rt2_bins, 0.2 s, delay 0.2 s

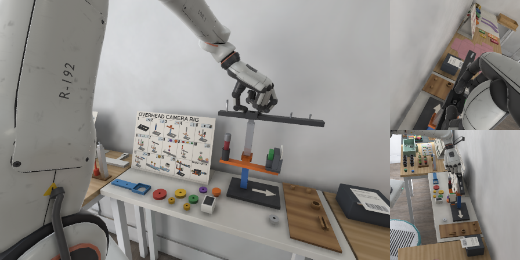R 688 35 339, 21 7 -98, 32 -95 0, 18, tips 25 39 155, 24 94 157, 9 64 89, -14 61 79, -31 60 72. Camera 74 -211 481, 72 62 -31, 65 -76 1

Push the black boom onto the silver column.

0 128 130 125 125 130 130 249 128 128 128 128 128 128 128 128 128 128 128 128 128 128 128
